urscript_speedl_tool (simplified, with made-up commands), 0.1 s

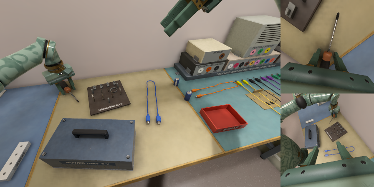R 70 82 340, -66 75 0, 0 0 100, 60. L -365 401 455, 1 100 0, -68 0 -73, 42. Base. Head 0 43. Camera 1255, 0 68 73, 100 0 0

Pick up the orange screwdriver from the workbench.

right: speedl(in_tool([0.000, 0.000, 0.000, 0.00, 0.00, 0.00]), a=5)
right: rq_move(116)
left: speedl(in_tool([-0.004, -0.006, 0.000, 0.00, 0.00, 0.00]), a=5)
left: rq_move(250)
set_base([0.000, 0.000, 0.00])
set_head([0.00, 0.00])
